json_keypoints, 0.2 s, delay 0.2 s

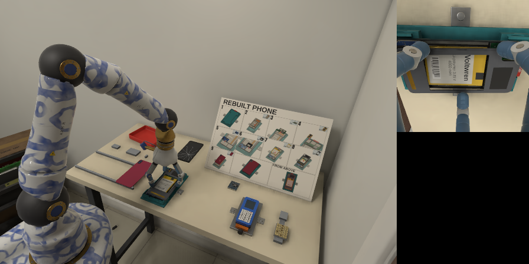R 389 -176 860, 1 8 -100, 79 -61 -4, 89, tips 0 -52 147, 46 26 147, -46 27 147. Base. Camera -260 -488 1479, 83 24 -51, 28 -96 2
{"arm": {"points": [387.9, -185.0, 979.2, 346.3, -142.8, 861.5, 432.5, -209.0, 857.5], "thumb": [0.0, -51.6, 147.0], "index": [45.6, 26.1, 146.6], "middle": [-46.0, 26.5, 146.9]}, "base": [0.0, 0.0, 0.000]}

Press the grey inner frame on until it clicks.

{"arm": {"points": [387.2, -185.4, 978.7, 354.1, -149.7, 860.7, 423.4, -203.0, 857.5], "thumb": [0.0, -44.2, 146.0], "index": [34.5, 19.5, 145.7], "middle": [-35.5, 20.4, 145.9]}, "base": [0.0, 0.1, 0.000]}
